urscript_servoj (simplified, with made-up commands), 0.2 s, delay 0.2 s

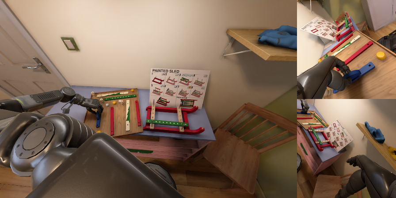R joints 73 59 -30 78 95 -103 -36, 469 -399 411, 0 0 -100, 57 82 0, 96, tips 15 -12 123, 21 106 124, 4 106 125, -13 107 122, -28 104 102. L joints 100 115 -132 87 132 -53 -97, 173 568 57, 0 -1 -100, -71 70 0, 8, tips 15 -34 124, 24 -58 125, 6 -57 125, -10 -43 56, -22 -42 51. Torso joints 369. Base. Head 34 49. Camera 55 45 659, 54 37 -75, 57 -82 0
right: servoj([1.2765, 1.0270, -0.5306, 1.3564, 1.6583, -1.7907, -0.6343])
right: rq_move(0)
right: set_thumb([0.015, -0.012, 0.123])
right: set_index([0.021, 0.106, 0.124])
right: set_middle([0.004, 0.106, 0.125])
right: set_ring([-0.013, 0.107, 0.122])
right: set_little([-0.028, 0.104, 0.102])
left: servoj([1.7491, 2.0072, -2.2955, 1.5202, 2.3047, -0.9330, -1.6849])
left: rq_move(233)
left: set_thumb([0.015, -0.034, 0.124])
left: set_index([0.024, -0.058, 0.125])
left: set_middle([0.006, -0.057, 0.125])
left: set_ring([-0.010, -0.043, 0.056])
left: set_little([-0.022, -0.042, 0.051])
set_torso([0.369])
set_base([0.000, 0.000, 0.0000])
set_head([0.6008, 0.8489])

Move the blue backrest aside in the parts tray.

left: servoj([1.7917, 1.9869, -2.3679, 1.4770, 2.3315, -0.9251, -1.7338])
left: rq_move(255)
left: set_thumb([0.016, -0.046, 0.121])
left: set_index([0.023, -0.053, 0.124])
left: set_middle([0.006, -0.052, 0.123])
set_base([0.000, 0.000, -0.0001])
set_head([0.5986, 0.8487])
